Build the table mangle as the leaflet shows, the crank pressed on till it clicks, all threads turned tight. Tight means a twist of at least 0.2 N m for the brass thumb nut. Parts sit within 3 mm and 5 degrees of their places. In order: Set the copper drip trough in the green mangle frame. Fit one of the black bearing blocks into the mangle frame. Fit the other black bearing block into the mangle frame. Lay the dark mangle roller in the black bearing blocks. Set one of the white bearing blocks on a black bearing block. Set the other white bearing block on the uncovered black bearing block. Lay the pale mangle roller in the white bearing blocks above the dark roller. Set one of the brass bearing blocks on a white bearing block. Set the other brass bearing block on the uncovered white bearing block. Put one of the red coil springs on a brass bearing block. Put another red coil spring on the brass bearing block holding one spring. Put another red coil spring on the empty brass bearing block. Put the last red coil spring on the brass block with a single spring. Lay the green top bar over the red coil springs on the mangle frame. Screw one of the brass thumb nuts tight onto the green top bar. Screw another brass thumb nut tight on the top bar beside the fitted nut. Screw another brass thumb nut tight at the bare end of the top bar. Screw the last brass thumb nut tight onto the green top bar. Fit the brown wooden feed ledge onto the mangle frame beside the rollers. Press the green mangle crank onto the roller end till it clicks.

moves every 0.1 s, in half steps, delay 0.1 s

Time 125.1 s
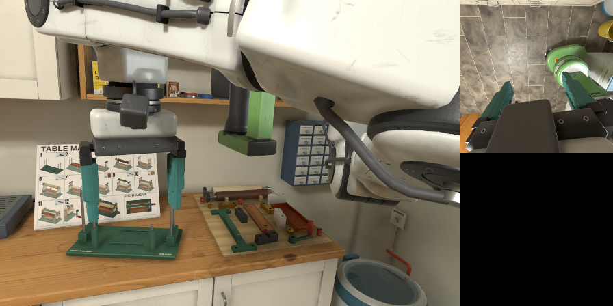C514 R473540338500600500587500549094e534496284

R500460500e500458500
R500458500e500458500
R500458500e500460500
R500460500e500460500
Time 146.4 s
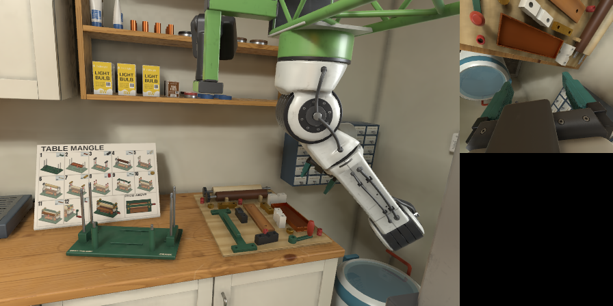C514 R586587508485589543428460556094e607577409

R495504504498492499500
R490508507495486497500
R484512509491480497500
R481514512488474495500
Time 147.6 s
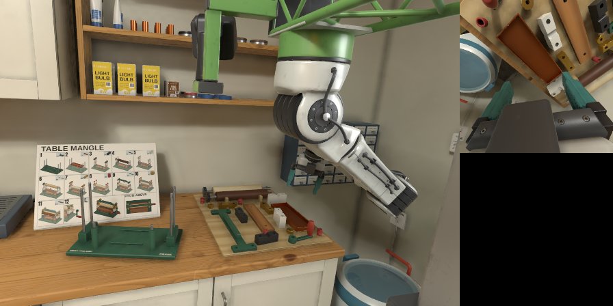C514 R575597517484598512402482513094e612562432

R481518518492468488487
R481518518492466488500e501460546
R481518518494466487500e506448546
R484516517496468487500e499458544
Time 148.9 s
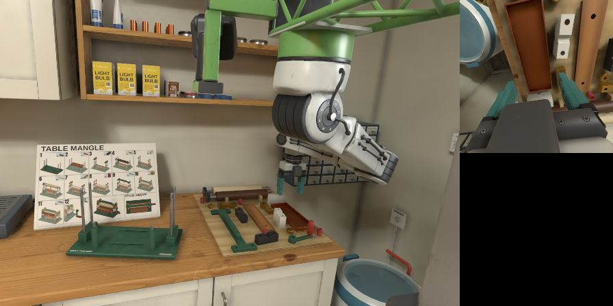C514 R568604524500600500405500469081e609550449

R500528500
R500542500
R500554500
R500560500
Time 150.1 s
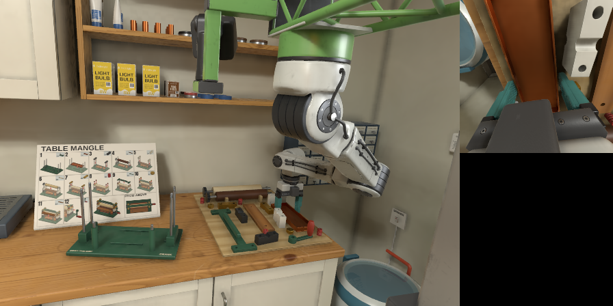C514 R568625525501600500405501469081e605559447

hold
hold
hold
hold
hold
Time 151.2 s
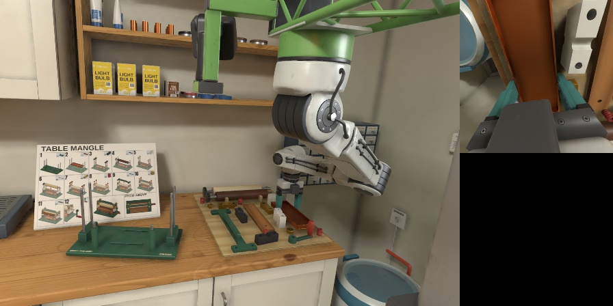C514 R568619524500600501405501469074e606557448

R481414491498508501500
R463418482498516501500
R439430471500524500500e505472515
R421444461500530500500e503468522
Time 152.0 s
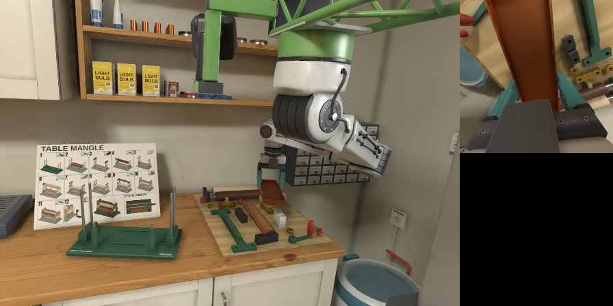C514 R540593512500600501400500508074e606544457

R401460451498538501500e470450553
R401460451498538501500e458466553
R400458453499540502500e450456557
R400460453499540502500e444460557
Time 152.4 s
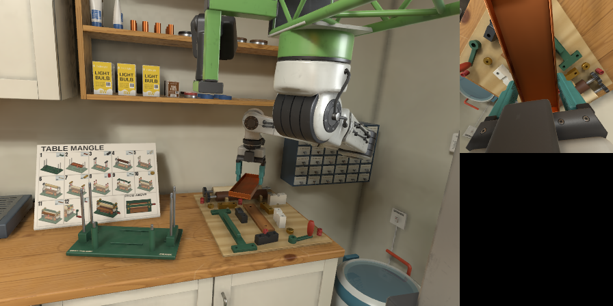C514 R519585501500600500407500536074e598534469

R402462453500540500500e433478554
R402466453500540500500e427470554
R399470451498540501500e420460554
R402478453498540501500e414472547
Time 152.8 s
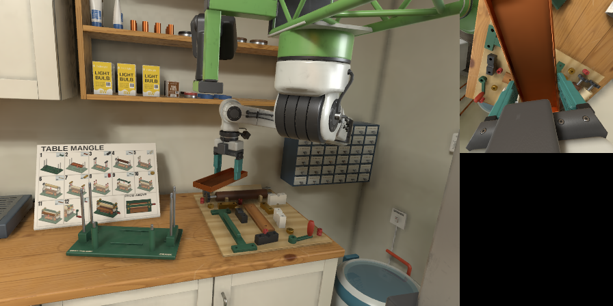C514 R498578491500600500422500562074e583527480

R402486453501540502500e412488540
R402492453501540502500
R400494453498540501500
R400496453498538501500
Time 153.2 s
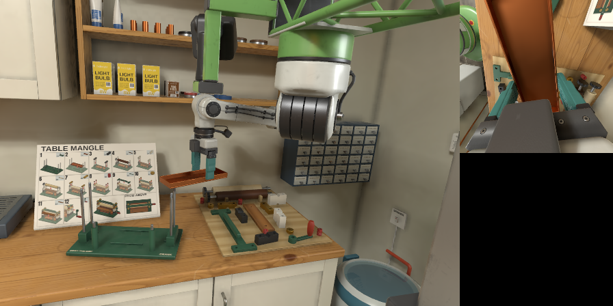C514 R477576481500600500443500582074e562526488

R402496453501538502500
R402496453501540502500
R402496453501540502500e394496503
R404498452500540500500
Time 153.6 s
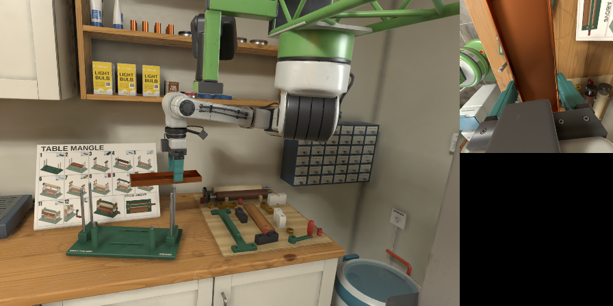C514 R456576471500600500469500595074e539527490

R409502455501538502500
R416512459499534502500
R436536467499526502500
R456562478501518502500e459532483
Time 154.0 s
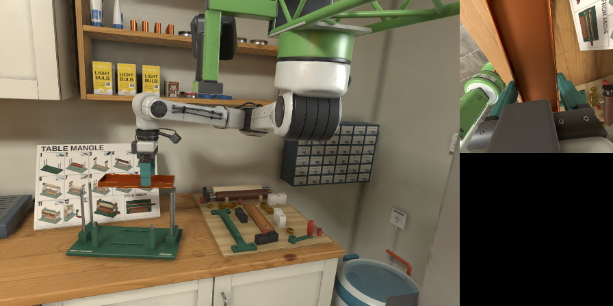C514 R438580462500600500494500600074e520530487

R478588490e483544484
R493604498500502500500e500554485
R500612500e507560483
R502608499e508568479
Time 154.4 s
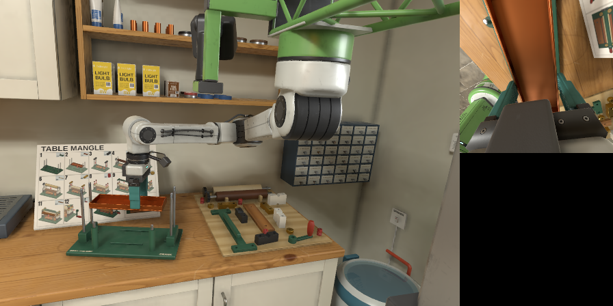C514 R435601461500600500498500600074e518540483

R502594499e509566476
R502576501e507548481
R502542501e505522490
Re504506499
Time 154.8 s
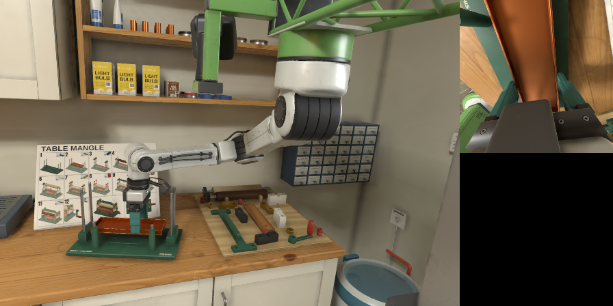C514 R435617461500600500498500600074e519550479

hold
hold
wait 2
R500500500
R500504500
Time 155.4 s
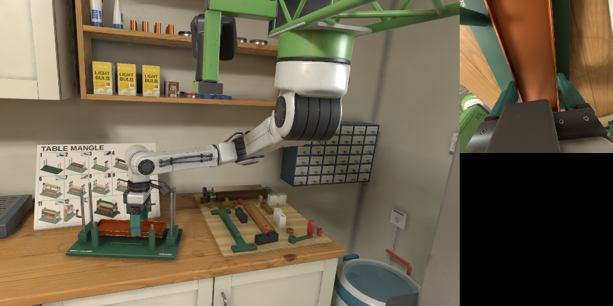C514 R435617461500600500497500600074e519550479

R499512498
R499516498501500502500
R499518498
R502518499
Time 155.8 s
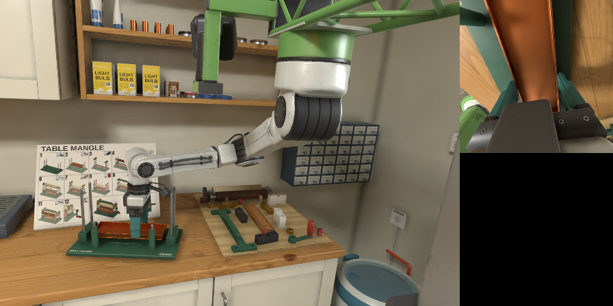C514 R435620461500600500497500600074e519552479

R500516500
R500512500500500500510
R500506500
hold
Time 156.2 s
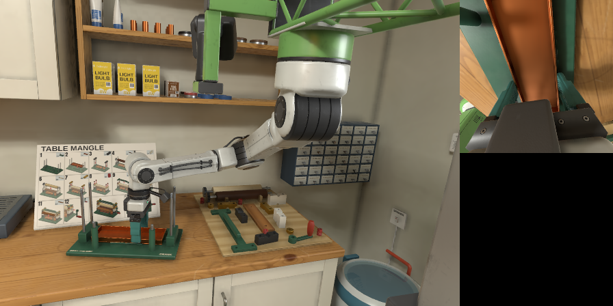C514 R435623461500600500497500600075e519554478

hold
hold
hold
hold
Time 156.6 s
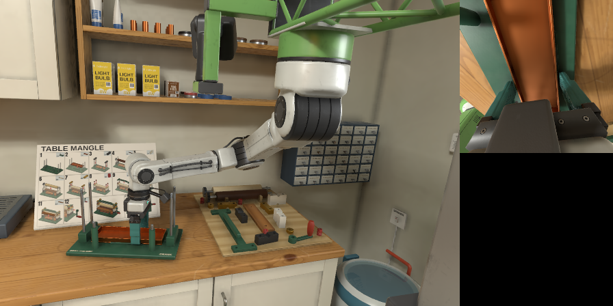C514 R435624461500600500497500600084e519554478

hold
R500488500
R500472500
R502446501
R505426503500502500500e506462519
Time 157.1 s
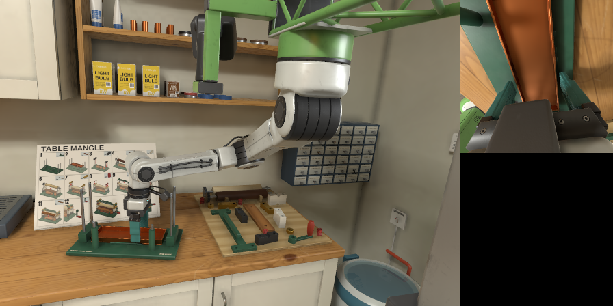C514 R435620461500600500497500600084e519552479

R517410509499508498500e511452524
R529404520500514494500
R545408532500520492500
R558414541498524492460
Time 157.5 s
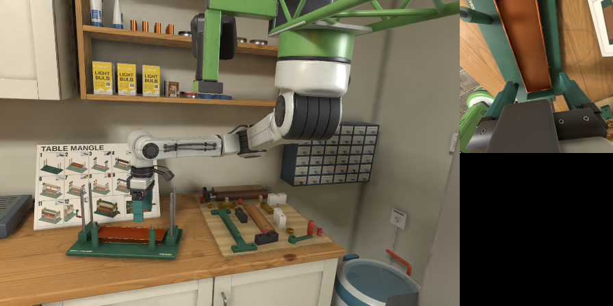C514 R439603463501600500503500600084e522544483

R567418547497528490460e552438528
R571424547496532489460e555420529
R574438551498534488500e560412526
R577454552496534489500e562426517
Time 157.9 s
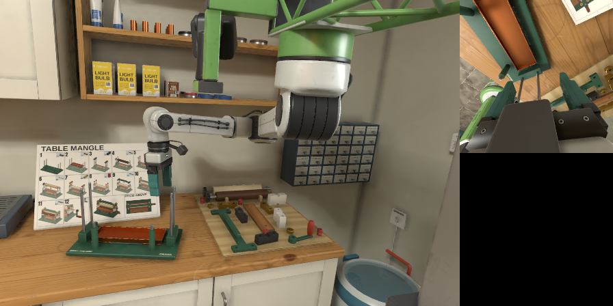C514 R454584474508600498526500597082e536527490

R579480553495536489460e565458507
R580504555495536489464e567488500
R580530555495536489500
R578548551493534490500
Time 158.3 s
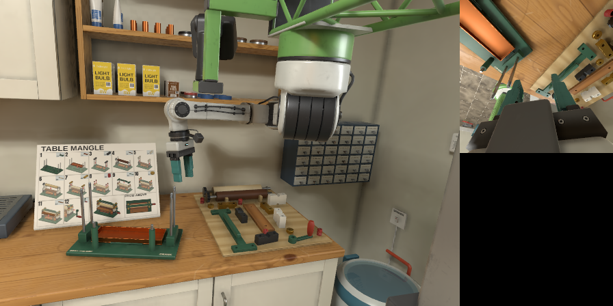C514 R471581486515599491550500586046e550523490

R578562549493534490500
R576566550493534492500
R577564552493534492500e548528485
R577556554493534492500e542518487
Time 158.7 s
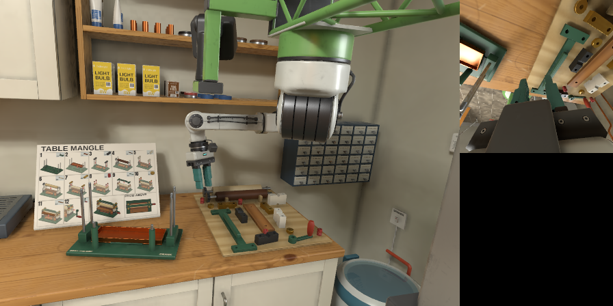C514 R487595496518597481571501571033e561530487

R577546554491536492500
R579540553492536494500
R579536553490536495500
R574536551490534495500
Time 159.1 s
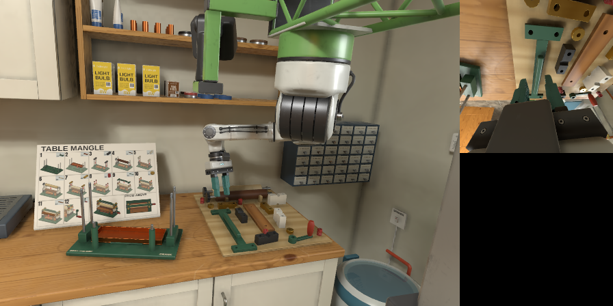C514 R504605508516594470587501550033e569534484

R564536545492530494500e512512492
R550532535494524495500e506510494
R529520520498514499500e503506497
hold
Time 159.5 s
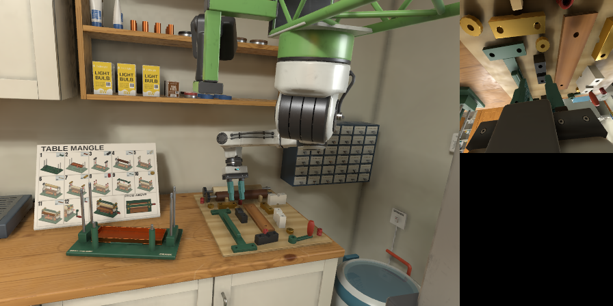C514 R516611516513592462595500532033e571537483

R502498499500500500500
hold
R500498500
R500500500
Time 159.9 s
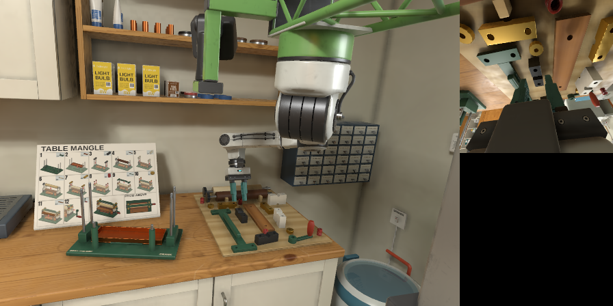C514 R517612517512591461595501530033e571537483

R500504500
R500510500
R500516500
R500524500
R500530500
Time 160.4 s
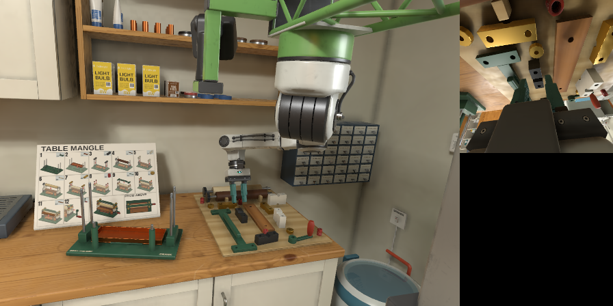C514 R517615517512591461595500530033e570539482

R498532499
R500532500
R500528500
R499524498499498498500
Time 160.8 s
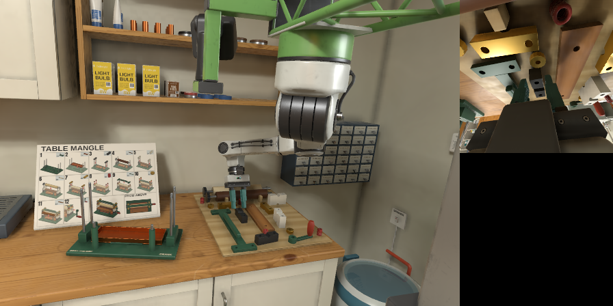C514 R517622517512591461595501530033e568543482

R500516500
hold
hold
R499500498501500502480
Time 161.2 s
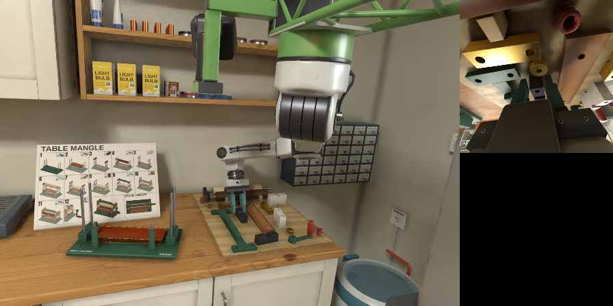C514 R517625517513591461595500531033e567544482

hold
hold
R500498500
hold
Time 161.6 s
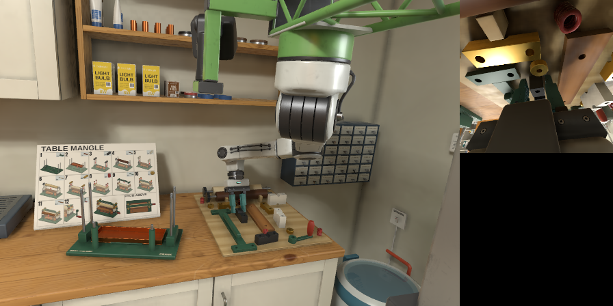C514 R517625517512591461595500531027e567544482

hold
hold
hold
R500488500
R500474500
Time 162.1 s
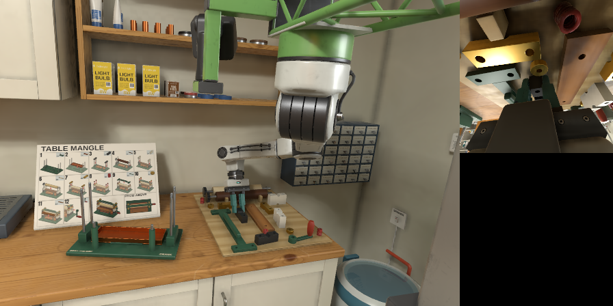C514 R517624517512591461595500531023e568544482

R494456500500498500500e507472508
R485444498499492498500
R472442496499482498500
R456452494500474500500
